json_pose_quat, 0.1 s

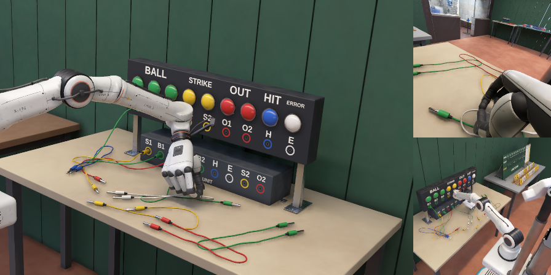R 699 -333 22, 15 -39 -91, -93 -35 0, 0, tips 25 56 155, 27 74 157, 9 64 90, -15 59 80, -31 59 73. Base. Camera -639 -1308 755, 77 56 -30, 60 -80 7
{"arm": {"position": [0.699, -0.333, 0.022], "rotation": [0.122, 0.804, -0.555, 0.176], "gripper": 0.000, "thumb": [0.025, 0.056, 0.155], "index": [0.027, 0.074, 0.157], "middle": [0.009, 0.064, 0.090], "ring": [-0.015, 0.059, 0.080], "little": [-0.031, 0.059, 0.073]}, "base": [0.000, 0.000, 0.000]}

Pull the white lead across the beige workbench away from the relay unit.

{"arm": {"position": [0.696, -0.337, 0.008], "rotation": [0.127, 0.795, -0.567, 0.174], "thumb": [0.025, 0.061, 0.152], "index": [0.028, 0.068, 0.153], "middle": [0.009, 0.064, 0.089], "ring": [-0.015, 0.061, 0.080]}}
